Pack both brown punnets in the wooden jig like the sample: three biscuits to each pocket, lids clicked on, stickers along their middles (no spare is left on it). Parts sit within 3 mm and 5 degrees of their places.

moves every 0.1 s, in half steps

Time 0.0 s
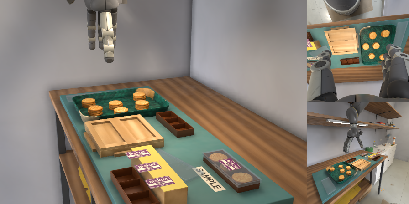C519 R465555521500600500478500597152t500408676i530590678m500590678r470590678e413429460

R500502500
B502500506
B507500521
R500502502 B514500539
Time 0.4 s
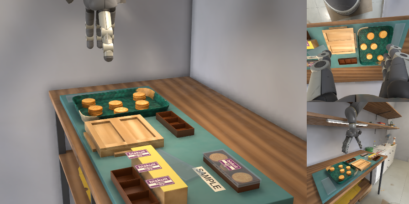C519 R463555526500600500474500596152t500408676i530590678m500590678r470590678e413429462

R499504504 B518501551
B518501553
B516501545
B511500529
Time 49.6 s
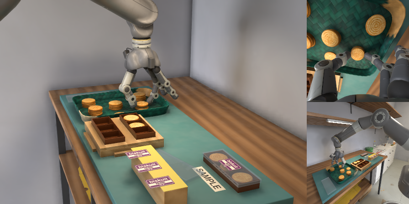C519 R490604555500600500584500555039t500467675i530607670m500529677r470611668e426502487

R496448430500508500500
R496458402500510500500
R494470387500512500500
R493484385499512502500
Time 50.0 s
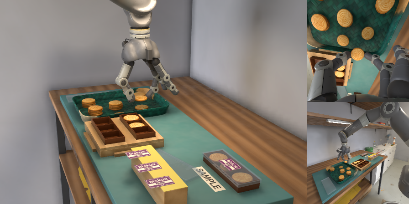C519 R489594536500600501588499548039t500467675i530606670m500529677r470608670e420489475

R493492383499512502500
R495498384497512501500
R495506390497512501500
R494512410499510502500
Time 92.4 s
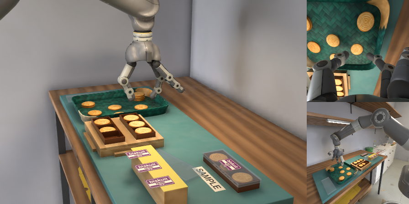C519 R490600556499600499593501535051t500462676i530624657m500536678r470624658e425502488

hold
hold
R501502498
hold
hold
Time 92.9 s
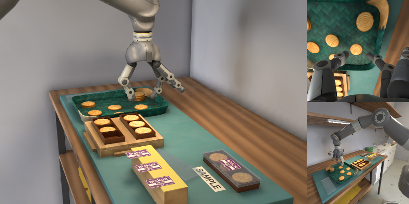C519 R490600556499600500593501536051t500462676i530624657m500536678r470625657e426502488

hold
Rt500505500m500495500
hold
Rt500505500m500495500
Ri500499501m500495499r500498502
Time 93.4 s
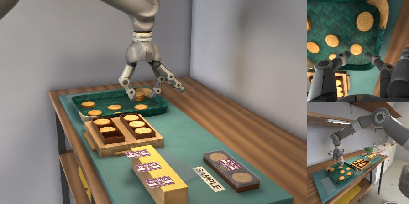C519 R490600556499600500593501536042t500466676i530624657m500531678r470625657e426502488

Rt500501500i500500499m500499500r500500501
hold
R500510500i500502498
R497524501i500503497
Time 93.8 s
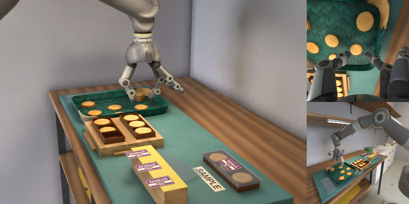C519 R490602556499600500593501535040t500467676i530621660m500530678r470623658e426502488

R497532503501498498500i500503497r500501499
R497532501i500505496
R500522500i500503497r500502498
hold
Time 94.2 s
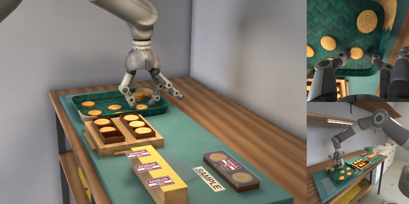C519 R490607556500600500593500536040t500467676i530621661m500530678r470623659e426504489

R500504500i500505496
Ri500503497
hold
Ri500505496
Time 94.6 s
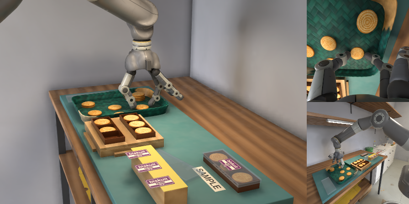C519 R490607556500600500593500536040t500467676i530620661m500530678r470623659e426504489

Rt500501500i500503497
Ri500505496
Ri500505496
Rt500508500i500504496m500491500r500502498
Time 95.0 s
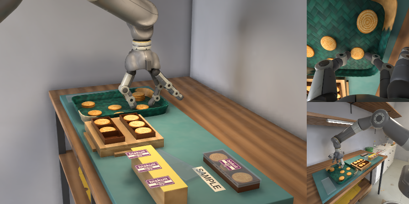C519 R490607556500600500593500536039t500467676i530623658m500530678r470623659e426504489

R500504500t500512500m500488500
Rt500505500m500496500
R500506500t500500499i500498501m500498498r500501499
Rt500506498i500494505m500490497r500497502
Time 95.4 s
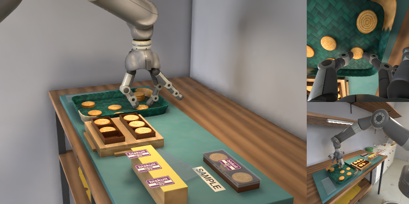C519 R490607556500600500593500536026t500474675i530623658m500523677r470621660e426504489

Ri500492506m500489497r500493505
Ri500492506r500492506
Ri500492506r500495504
Ri500492505r500498501
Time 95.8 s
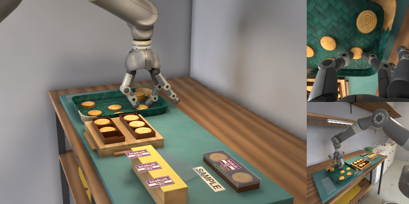C519 R490607556500600500593500536021t500476675i530614665m500520677r470609670e426504489

Ri500492505
Ri500492505
hold
R498494495500502500500i500494504r500504497
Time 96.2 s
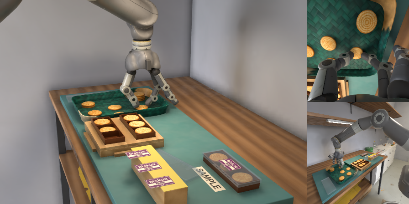C519 R490607556500600500593500536020t500476675i530604671m500519677r470603673e426504489

R496474489499504502500i500493504
R490456469500512500500i500493504r500505497
R478450437500522500500i500493504
R467458408500530500500
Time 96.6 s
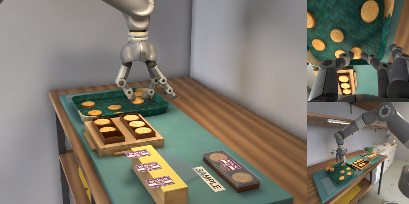C519 R488599549500600500596500527018t500477675i530597675m500518677r470605672e422495483

R463470396500536500500
R463482391499540502500
R461488391499540502500
R461494391497538501500
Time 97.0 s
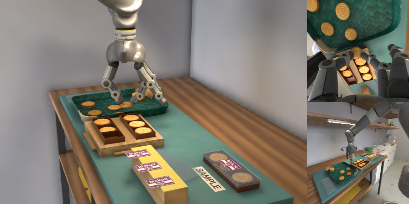C519 R480593525501600501600499498018t500477675i530595677m500518677r470608671e410481469

R461498391497538501500
R462504393499538502500
R465508397499536502500
R470512416499530502500
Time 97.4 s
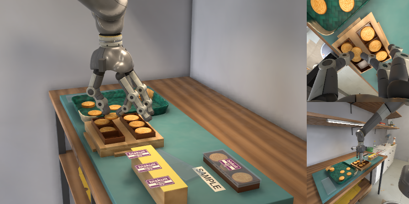C519 R472593501501600501595500470017t500477675i530595677m500518677r470608671e399473457

R479514444497520501500
R490514469497510501500
hold
hold
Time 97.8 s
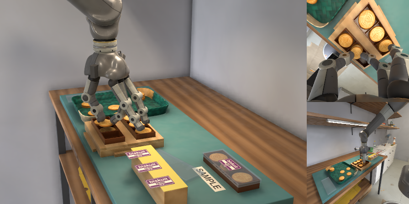C519 R469595493500600500592500460017t500477675i530595677m500517677r470608671e397472454

hold
R500502500
hold
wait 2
R500514500500502500500
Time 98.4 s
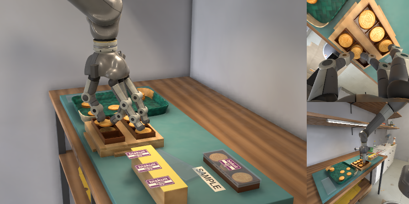C519 R469595493500600500592500461017t500477675i530595677m500517677r470608671e397472454

R501524498
R501518498
hold
R500502500
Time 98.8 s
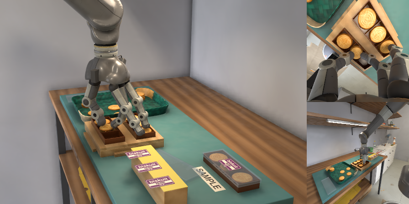C519 R469598493500600500592500460017t500477675i530595677m500517677r470608670e398472455

hold
hold
hold
Ri500500499m500496499
Rt500500499i500508496m500500499r500504497
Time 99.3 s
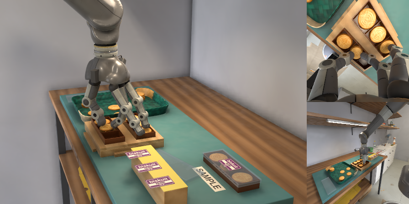C519 R469598493500600500592500460017t500477675i530594677m500517677r470608670e398472455

Rt500494501i500517491m500508501r500510493
Rt500490501i500522487m500513501
Ri500518488r500516487
Ri500514489m500507501r500512490
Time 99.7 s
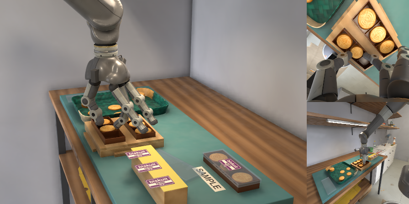C519 R469598493500600500592500460033t500470675i530618663m500527677r470620661e398472455

Rt500495500i500509493m500506501r500508493
Rm500505501
R500502500t500496500
R500490504499498502500t500496501i500501499m500504501
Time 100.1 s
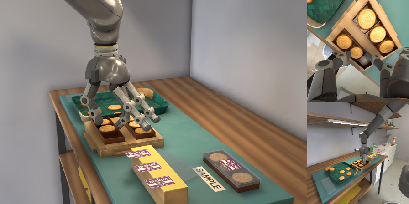C519 R469598493500600500592500460041t500467675i530623659m500531678r470625657e398472455

R501478513499496502500
R504478539500488500500t500501500i500501499m500497499r500499501
R509488568500478500500t500506499i500498501m500491498r500496503
R513498589500472500500t500501500i500502498m500498500r500499500
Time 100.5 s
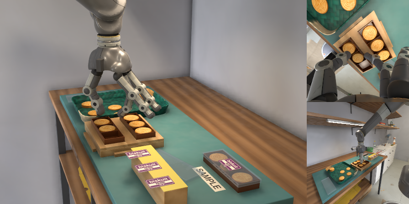C519 R471594504500600500596500471036t500468675i530620661m500528677r470622659e399473458

R514504601500468500500t500504499i500501499m500495499r500498501
R515508603502468501500t500499500i500505496m500503501r500503497
R515514603502468501500i500505496
R513520593500470500500t500498501
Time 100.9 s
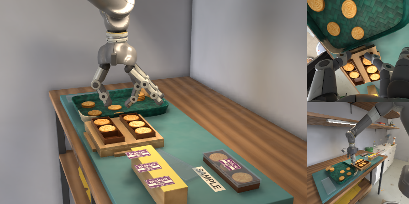C519 R473595527499600499600501496038t500468675i530623658m500529678r470624657e407479469

R511524584501474498500
R509524559503482499500
R505522533503488499500i500502498
R501514512
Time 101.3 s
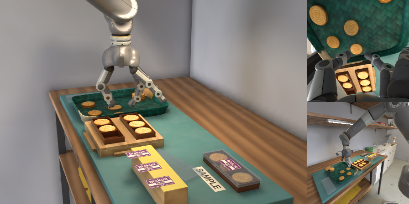C519 R475600538499600499600501509040t500467676i530623659m500530678r470624657e413486477

hold
hold
hold
hold
hold
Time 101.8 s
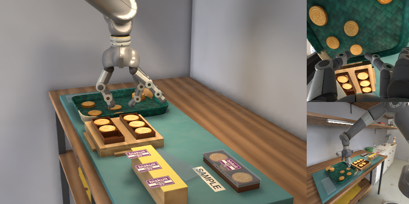C519 R475600538500600500600500509040t500467676i530623659m500530678r470624657e413486477

R500516500
R500530500
R499534502
R498528499
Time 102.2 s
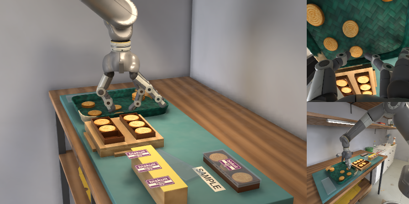C519 R475605538499600500600501509040t500467676i530623659m500530678r470624657e414487478

R498516499
hold
hold
hold
hold
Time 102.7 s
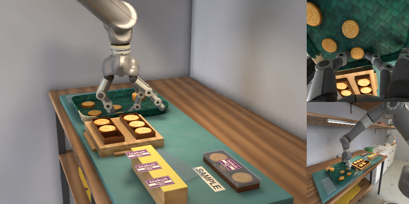C519 R474607538500600500600500509040t500467676i530623659m500530678r470624657e414488478

R500504500t500509500i500502498m500492500
Rt500513500m500488500
R500504500t500502499m500498499r500500501
Rt500502498i500499500m500496498r500498502
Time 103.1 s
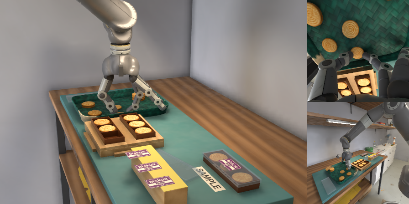C519 R474607538500600500600500509026t500474676i530622660m500524678r470625657e414488478

Rt500507498i500496504m500490497r500493506
Ri500493506r500493506
Ri500493505r500492506
Ri500493505r500492506
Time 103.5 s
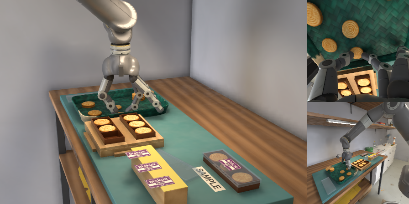C519 R474607538500600500600500509021t500477675i530613667m500521677r470616664e414488478

Ri500493505r500492506
Ri500493505r500492505
Ri500495503r500492505
R501502498i500499501r500492505
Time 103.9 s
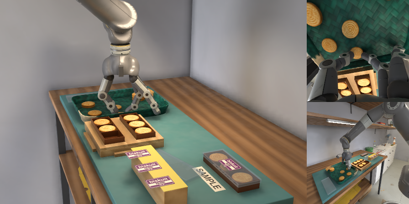C519 R474607538500600500600500509020t500477675i530605672m500520677r470606670e414488478

R501484498i500501499r500492505
R500462496r500492504
R498450484500504500500
R499452464500510500500
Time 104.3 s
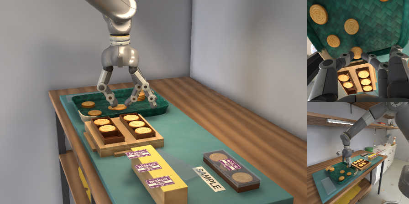C519 R474598536500600500600500506018t500478675i530603673m500519677r470597675e412485476

R500462432500518500500r500497501
R498474403499524502500
R495484388499526502500
R496492386499528502500
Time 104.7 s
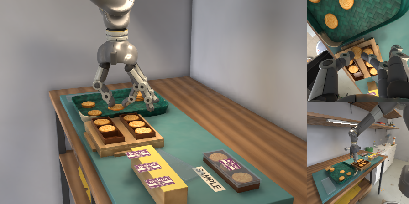C519 R474592514500600501599500488018t500478675i530603674m500518677r470595676e405477465

R496500386500530500500
R496504386497528501500
R496508393497526501500
R496512402499524502500
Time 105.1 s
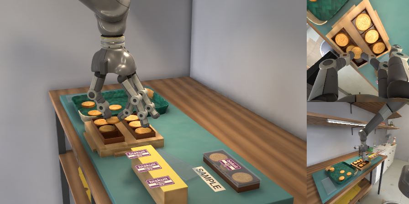C519 R474593492500600501595501469017t500478675i530603674m500518677r470595676e399472454

R497514429500518500500
R498516455498512499500
R500512480
hold
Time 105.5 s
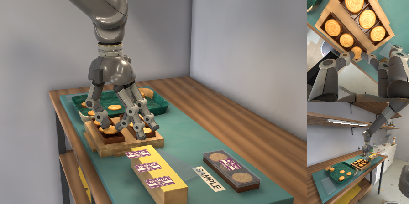C519 R473595481500600500592500460017t500478675i530603674m500518677r470595676e398471451

hold
hold
hold
R500514500
